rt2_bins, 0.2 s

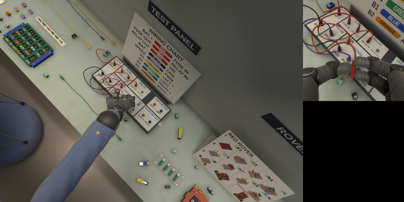R 826 -448 133, 40 40 -83, 81 -57 12, 4, tips 0 -15 159, 15 10 160, -15 13 160. Base. Camera 618 -747 1277, 28 17 -94, 83 -53 15

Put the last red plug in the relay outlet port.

0 175 134 129 162 108 114 254 128 128 128 128 128 128 128 128 128 128 128 128
